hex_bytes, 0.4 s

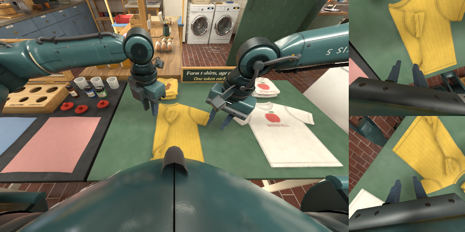R 141 310 231, -9 100 -3, -82 -6 56, 32. L -86 308 290, -3 100 -1, 80 2 -61, 32. Base. Head 0 50. Camera 456, 0 77 64, 100 0 0

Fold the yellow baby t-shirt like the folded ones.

6E87D579C89375A646B537007CE7D37B8836667B64800800800800800
